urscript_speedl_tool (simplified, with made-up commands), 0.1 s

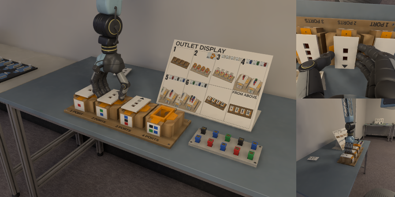R -143 486 992, 1 100 -1, -87 1 50, 66, tips 0 -46 176, 30 43 178, 0 43 178, -30 43 178. Camera 577, 1 46 89, 100 -1 0

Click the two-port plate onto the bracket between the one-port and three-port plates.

speedl(in_tool([0.000, 0.000, 0.000, 0.00, 0.00, 0.00]), a=5)
rq_move(143)
set_thumb([0.000, 0.000, 0.000])
set_index([0.000, 0.000, 0.000])
set_middle([0.000, 0.000, 0.000])
set_ring([0.000, 0.000, 0.000])
